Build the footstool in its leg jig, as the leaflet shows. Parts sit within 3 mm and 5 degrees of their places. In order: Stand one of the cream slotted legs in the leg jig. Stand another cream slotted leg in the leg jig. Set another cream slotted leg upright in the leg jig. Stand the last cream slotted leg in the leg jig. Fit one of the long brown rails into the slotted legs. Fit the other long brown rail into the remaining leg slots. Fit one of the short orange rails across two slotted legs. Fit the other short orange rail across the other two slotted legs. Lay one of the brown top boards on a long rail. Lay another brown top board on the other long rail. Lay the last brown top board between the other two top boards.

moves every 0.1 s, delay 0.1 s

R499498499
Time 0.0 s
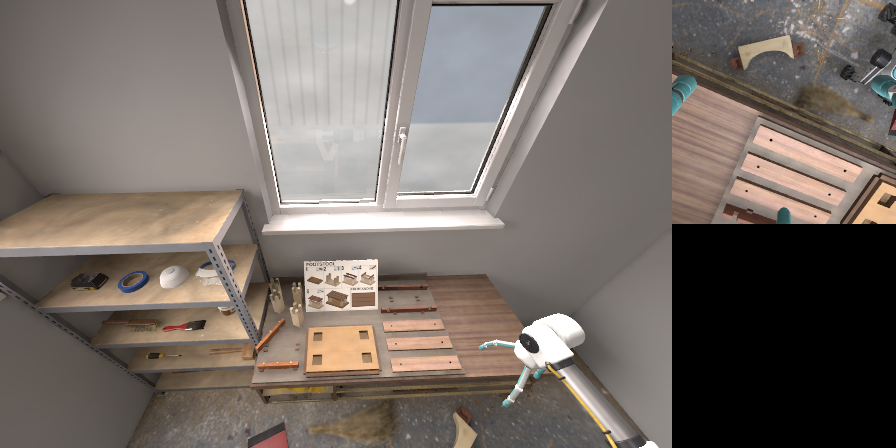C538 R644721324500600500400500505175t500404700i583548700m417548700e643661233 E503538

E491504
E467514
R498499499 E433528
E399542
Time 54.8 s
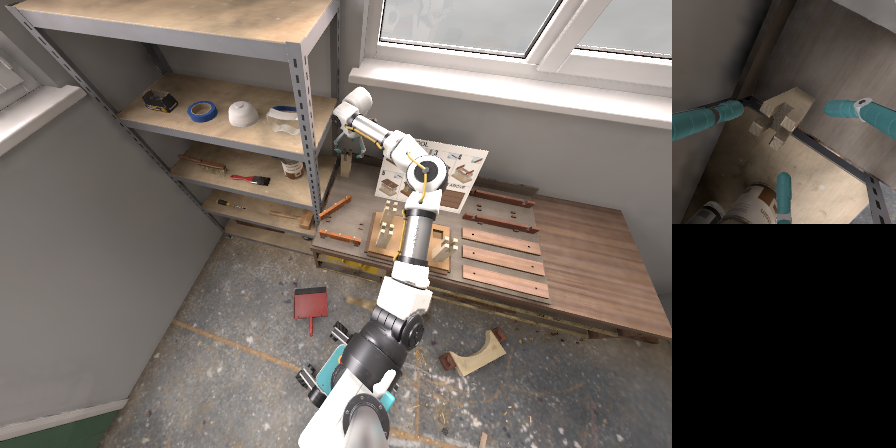C561 R512684455497595531473529408086t500450700i543525700m457525700e556615349 E450560

R497499503
hold
hold
hold
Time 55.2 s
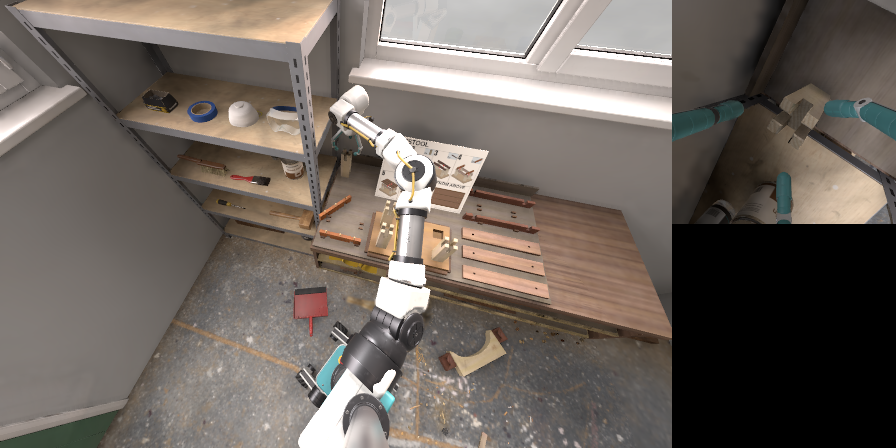C560 R510685459496595532472530409086t500450700i543525700m457525700e552616350 E450560

R501509498
R501520499
R500535500
R500542501
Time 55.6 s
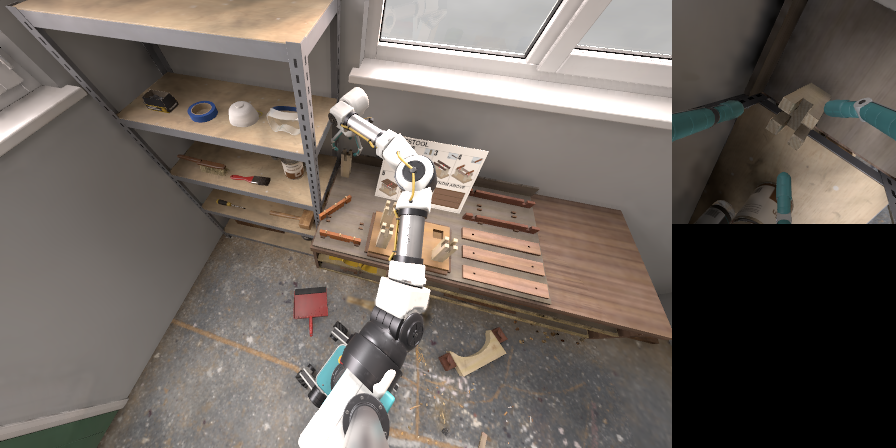C560 R510687459496594533472530409086t500450700i543525700m457525700e552617350 E450560

R500545500
R501541500
R500535499
R500527498
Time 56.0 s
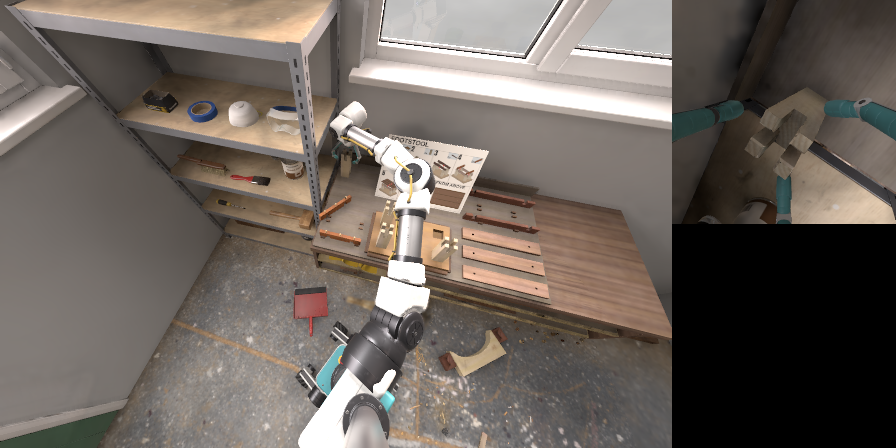C561 R510701460496595532472530409086t500450700i543525700m457525700e553622352 E450560

R500516498
R501507497
hold
hold
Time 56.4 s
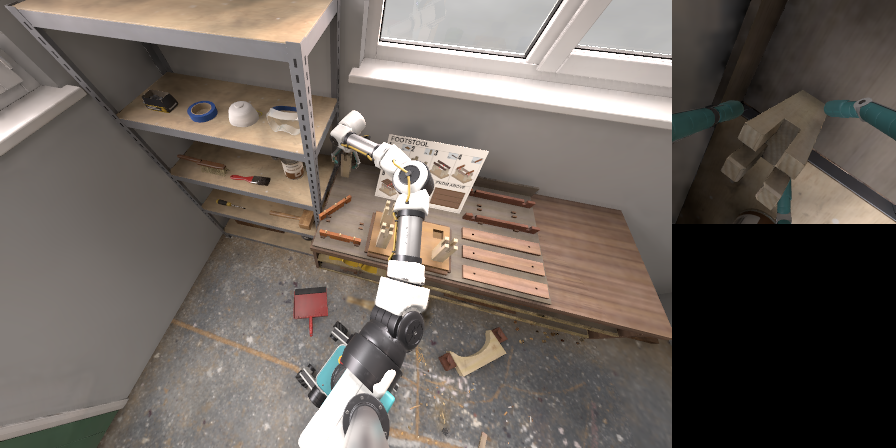C561 R510708460496594532472530409086t500450700i543525700m457525700e553625353 E450560

hold
Rt500514500i490494500m510494500
Rt500520500i481489500m519489500
Rt500520500i481489500m519489500
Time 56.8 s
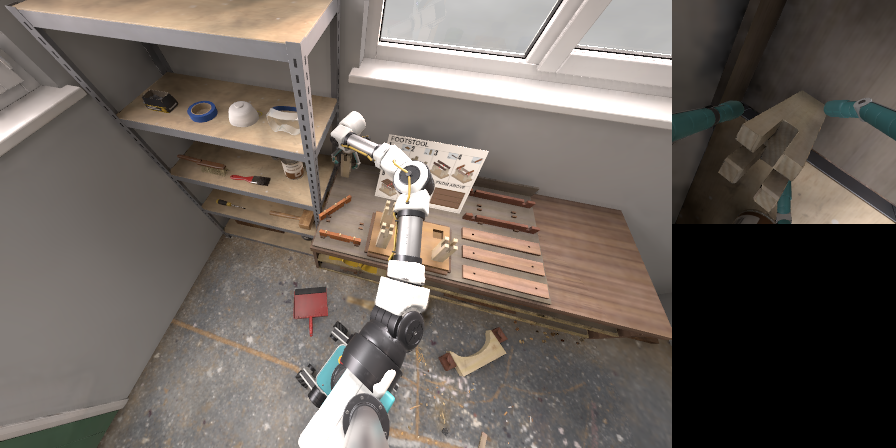C561 R510708460496594533472530409082t500453700i541524700m458524700e553625353 E450560

Ri487493499m513492499
Ri490495499m509495499
Rt500502499i485494497m514494497
Rt500504499i480492496m519493496
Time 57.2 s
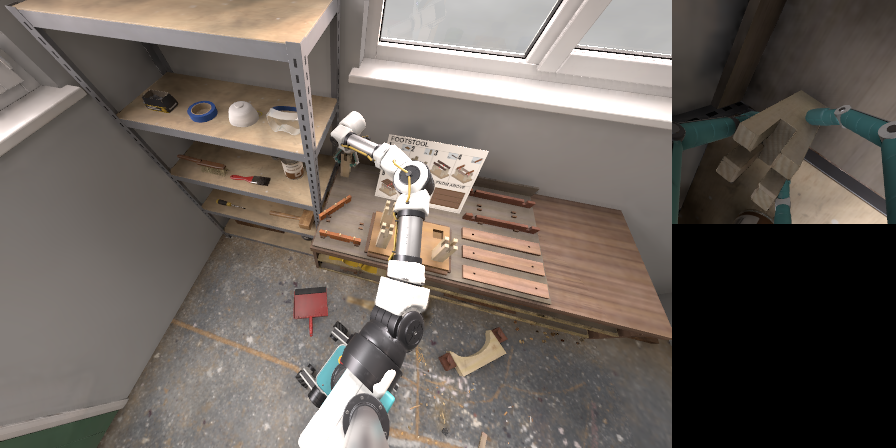C561 R510708460496594532472530409047t500472700i527514700m473514701e553625353 E450560

Rt500505498i476491494m525492494
Rt500507498i474492493m527493493
Rt500509498i473494493m528495493
Rt500510498i472495492m529496492
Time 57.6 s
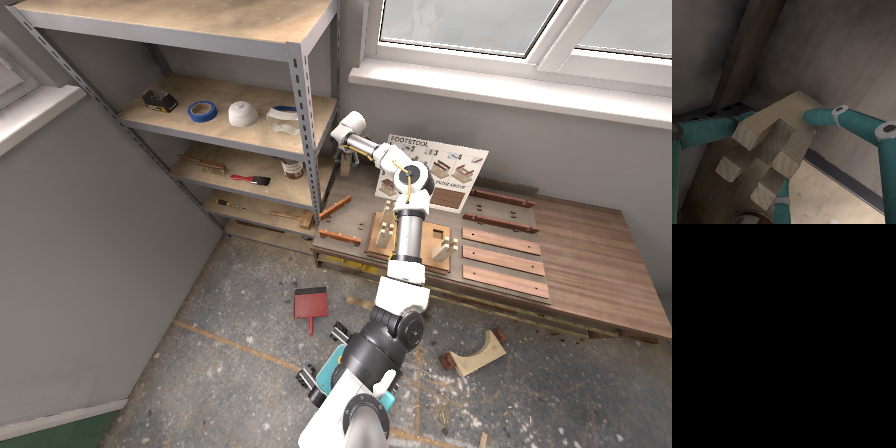C561 R510709460496595532472530409045t500472699i526513701m474513701e553625353 E450560

hold
hold
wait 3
R501499496
hold
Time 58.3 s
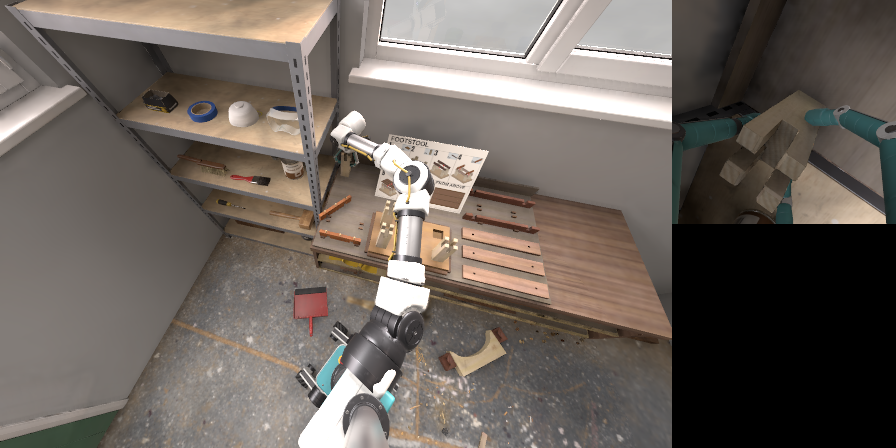C561 R510708460496594532472530409044t500474699i527514701m474515701e553625353 E450560

hold
hold
hold
R501490497
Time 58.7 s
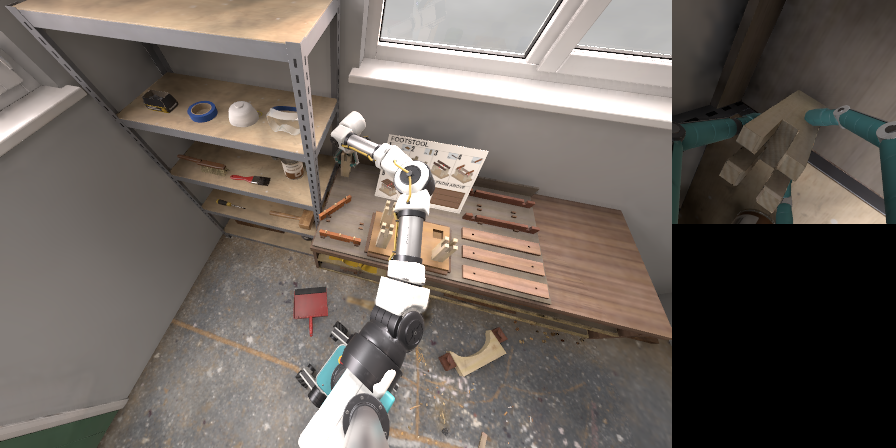C560 R510708460496594533472530409044t500474699i527514701m474515701e554625353 E450560

R501480497e494495499
R501467494
R501456488
R502450478
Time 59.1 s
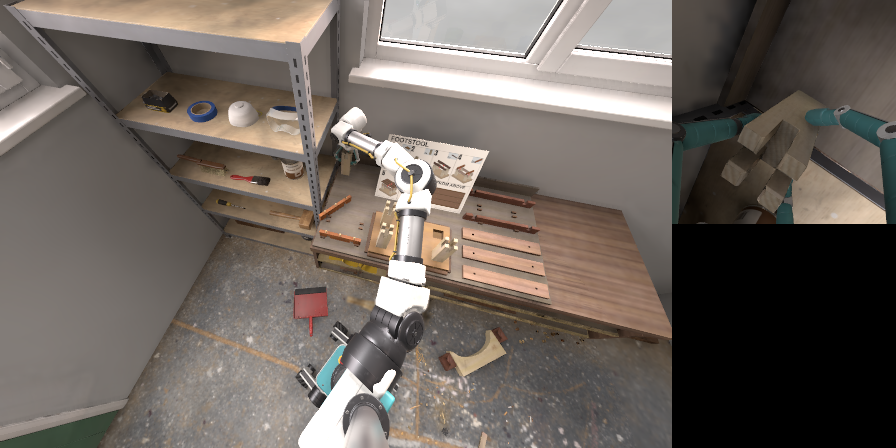C561 R510703459496594532472530409044t500475699i527514701m475516701e554623352 E450560

R504447468
R505448459
R506451452
R506457448e539488479
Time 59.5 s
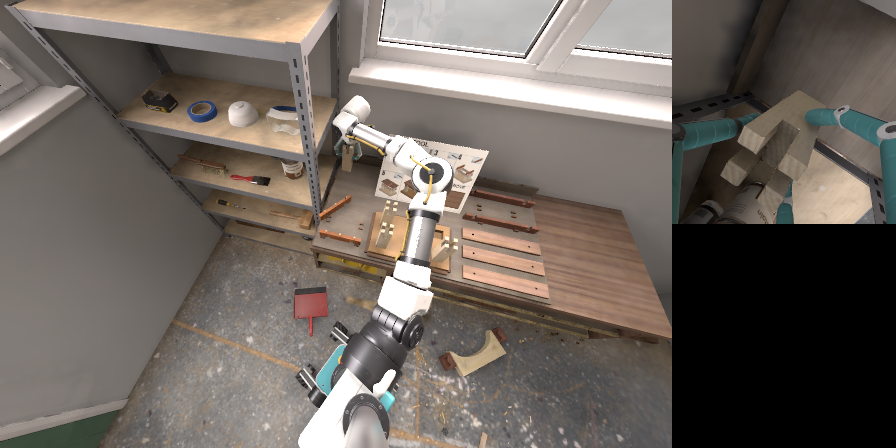C561 R511687450496594533472531409044t500475699i527514701m475516701e562616347 E450560

R507463448e537492480
R506470452e532495482
R505477459e526500486
R503485472e515501492
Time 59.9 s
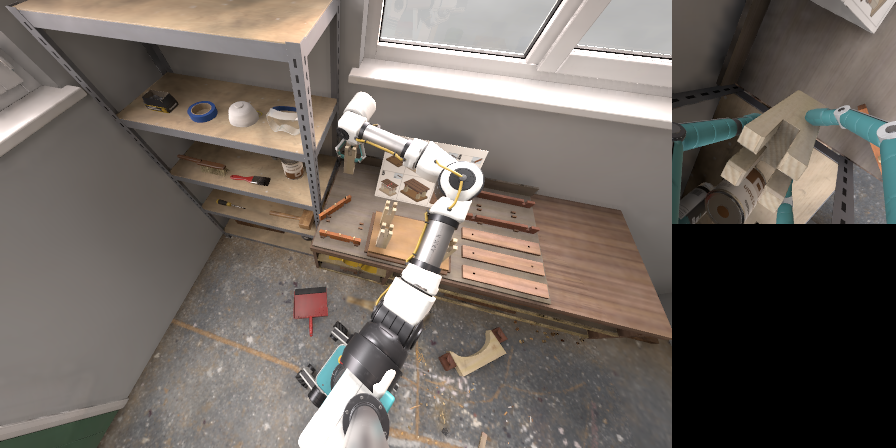C560 R513676435496594533472531409044t500475699i527514701m475516701e575613341 E450560

Re506501497
hold
hold
hold
hold
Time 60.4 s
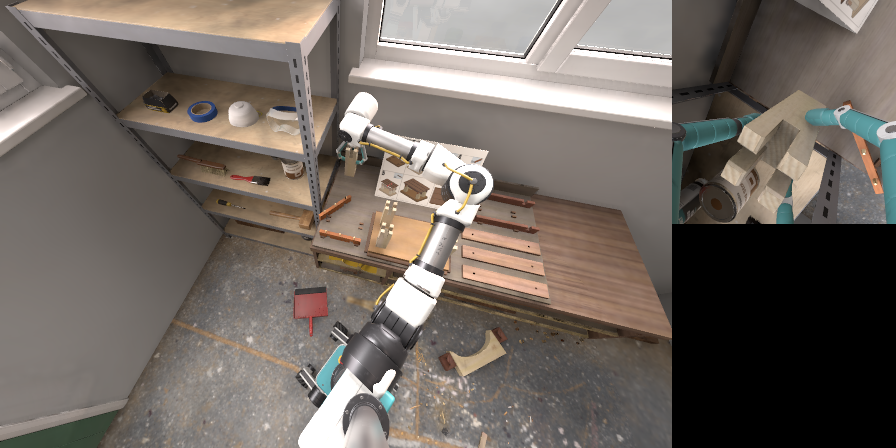C560 R514674430496594533472530409044t500475699i527514701m475516701e579612338 E450560

hold
hold
R500497498
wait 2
B497498501
B489493503
B478486506
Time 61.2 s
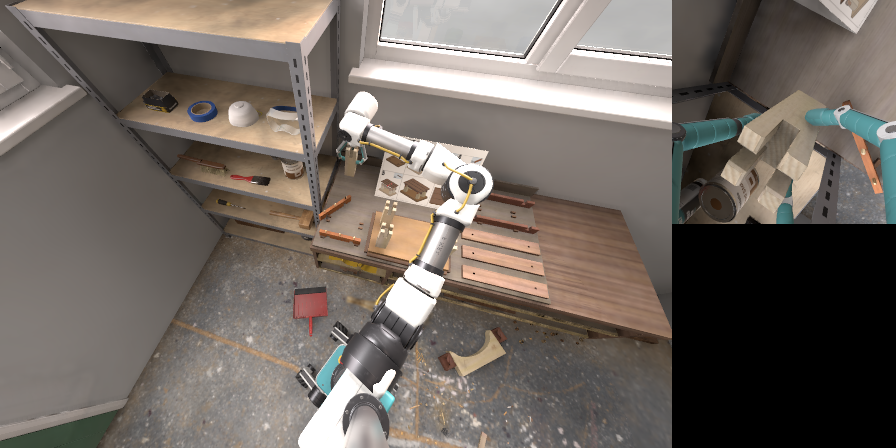C560 R514673430496594533472530409044t500475699i527514701m475516701e580612338 E450560

B466478508
R504499500 B456472510
B449468512
B446466514
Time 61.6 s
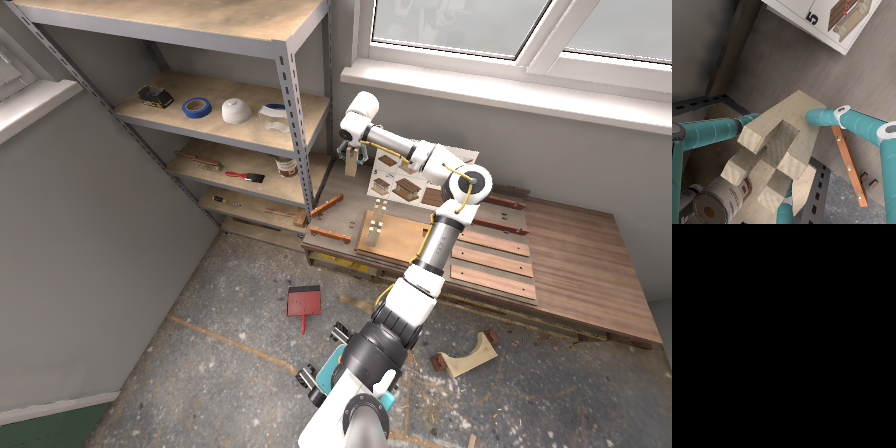C560 R515673432496594533472530409044t500475699i527514701m475516701e578613340 E450560

B446466514
B448467513
B453471511
B460476509
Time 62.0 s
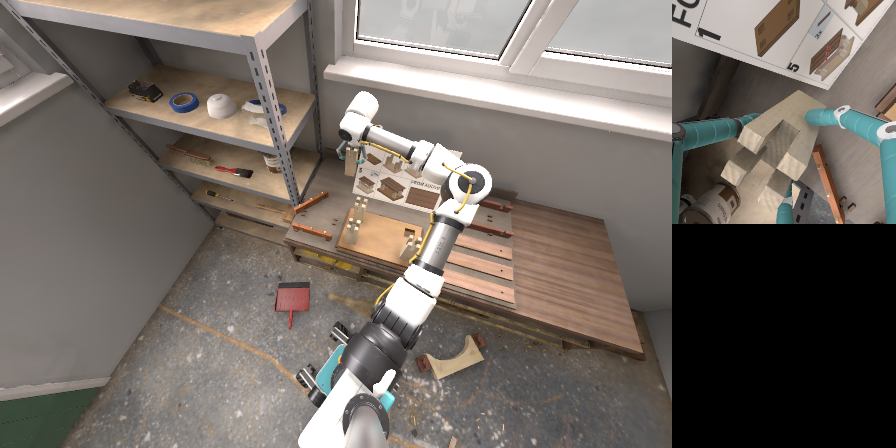C560 R514674431496595532472530409044t500475699i527514701m475516701e576612338 E450560

B471483507
B483489504
hold
hold
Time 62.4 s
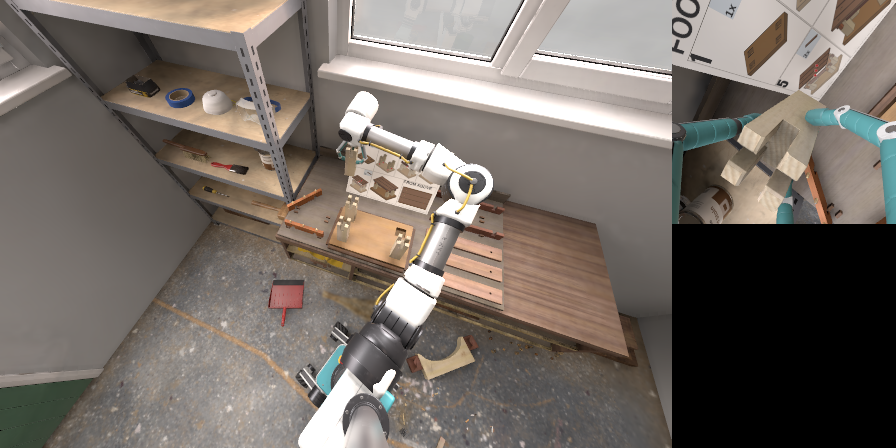C560 R516673431497594533473531409044t500475699i527514701m475516701e583612339 E450560

hold
hold
hold
hold
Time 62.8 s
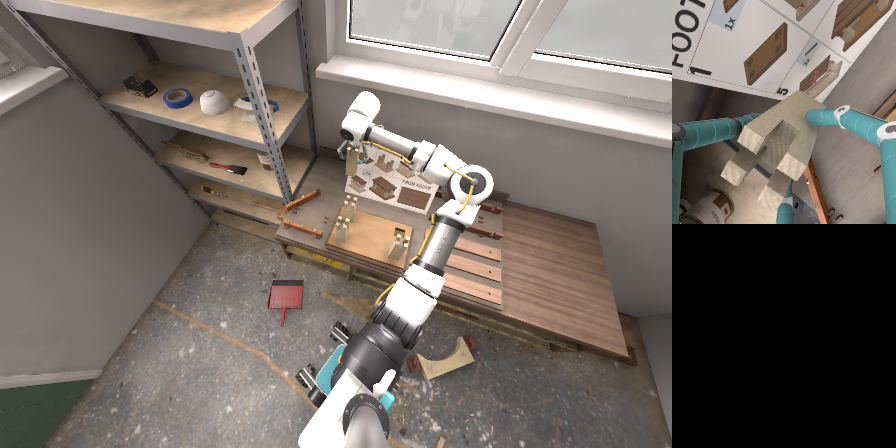C560 R516674431496595532472530409044t500475699i527514701m475516701e582613338 E450560

hold
hold
hold
hold
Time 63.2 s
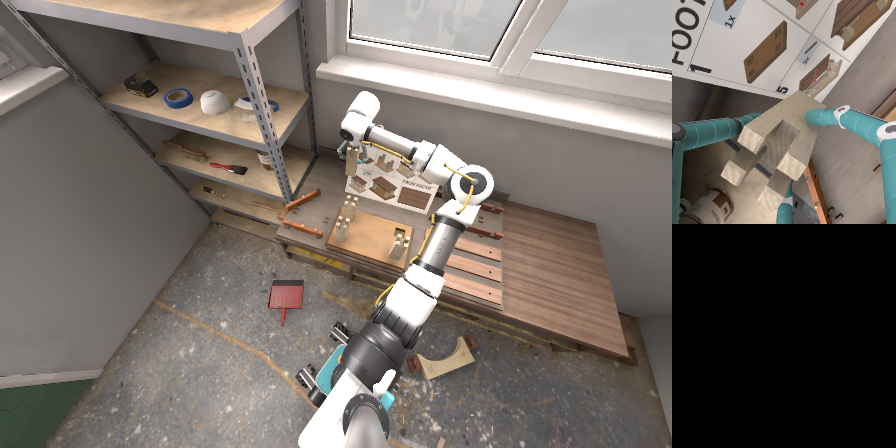C560 R516673431496594533472530409044t500475699i527514701m475516701e582613338 E450560

R501499498
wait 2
R506502491499505501500
R511505484498510501500
R518508475497516502500
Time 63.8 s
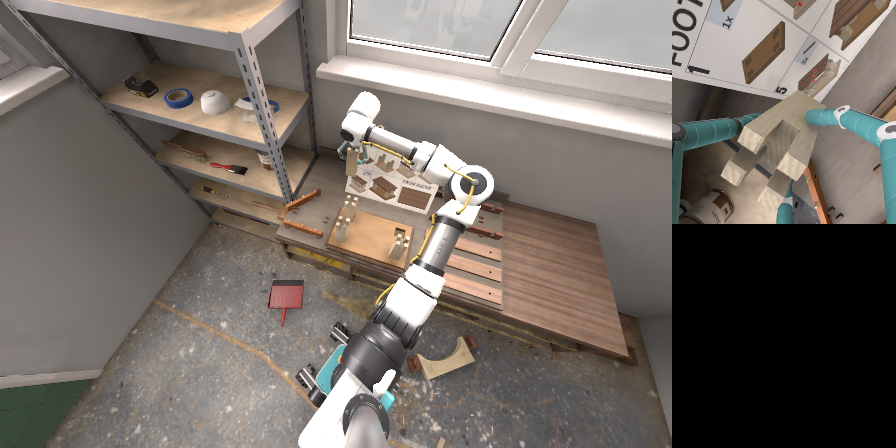C560 R517674430496595532470530409044t500475699i527514701m475516701e583613338 E450560

R523509470496520502500
R527510467495523502500
R529510466495525502500
R529510466496525502500e518503488
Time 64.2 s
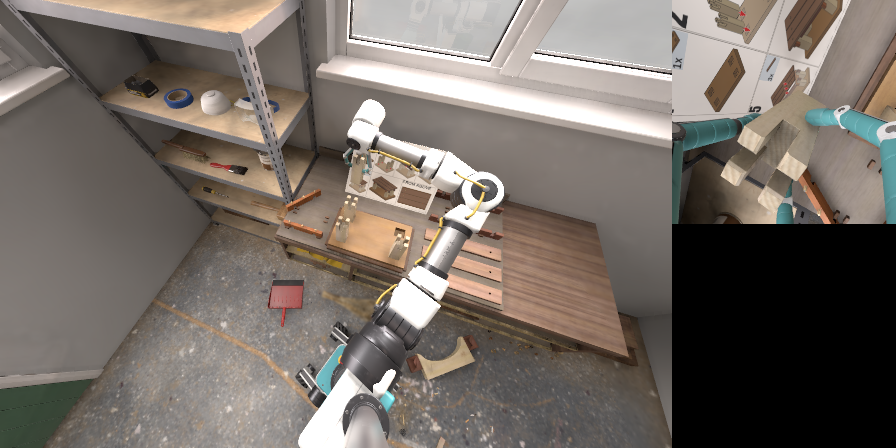C560 R524677421501596528451525417044t500475699i527514701m475516701e590616336 E450560

R529511466496525501500
R528512466496525501500
R527514465496525500500
R526515465497525500500
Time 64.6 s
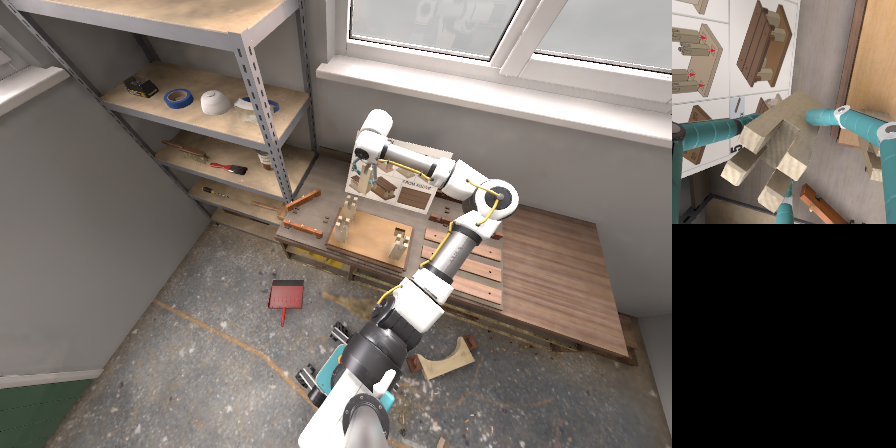C560 R533681411506597523429521433044t500475699i527514701m475516701e596617331 E450560

R526514465497525500500
R526513465498525500500
R527511465498525499500e507484481
R527510464498525499500
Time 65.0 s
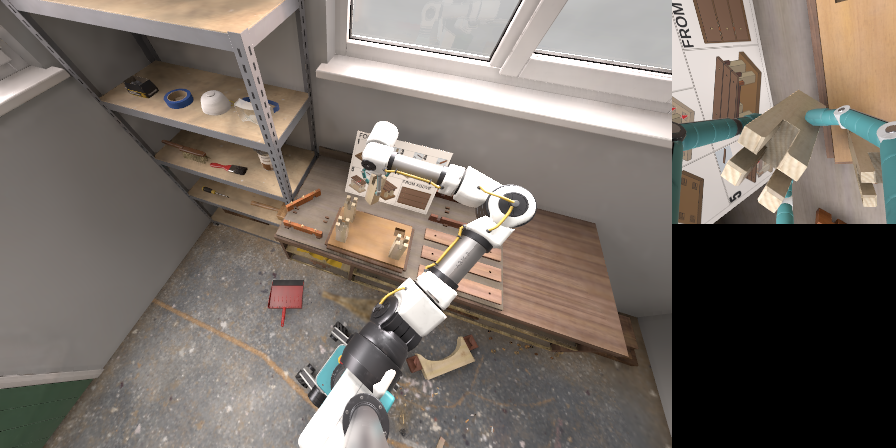C560 R542686400512598518413519454044t500475699i527514701m475516701e602614324 E450560

R527509465498525499500
R528509465499525498500
R528509465499525498500
R529508465500525497500
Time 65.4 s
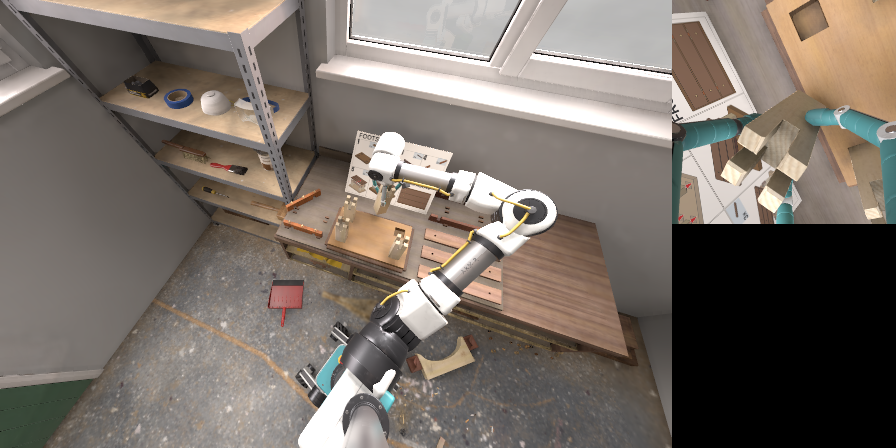C560 R551690389517598513404520479044t500475699i527514701m475516701e605608316 E450560

R529507465500525498500
R529507466501525497500
R529508466501525497500
R529508466501525496500
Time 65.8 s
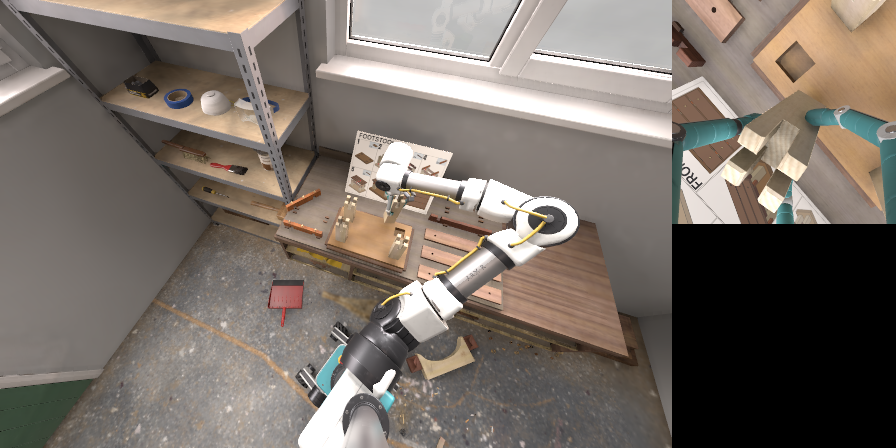C560 R560693379523597508403522506044t500475699i527514701m475516701e607603307 E450560

R528509468501524496500e504493483
R523511473501520497500e508504490
R517514480501514498500e508509497
R510511488500508499500
